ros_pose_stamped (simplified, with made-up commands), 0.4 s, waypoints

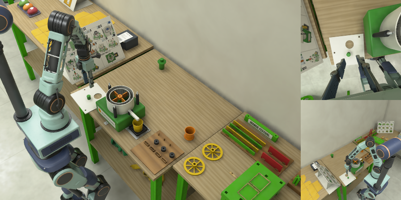R 341 213 931, -1 0 -100, 8 -100 0, 42. Base. Camera -288 -1111 2264, 44 53 -72, 77 -64 0
pose: {position: {x: 0.3406, y: 0.2128, z: 0.9306}, orientation: {x: 0.999, y: 0.041, z: -0.006, w: 0.001}}
gripper: {position: 0.0418}
base: {forward: 0.0000, left: 0.0000, turn_left: 0.000}

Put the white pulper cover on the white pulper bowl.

pose: {position: {x: 0.3321, y: 0.2271, z: 0.8326}, orientation: {x: 0.999, y: 0.051, z: -0.002, w: 0.001}}
base: {forward: -0.0002, left: 0.0001, turn_left: 0.000}
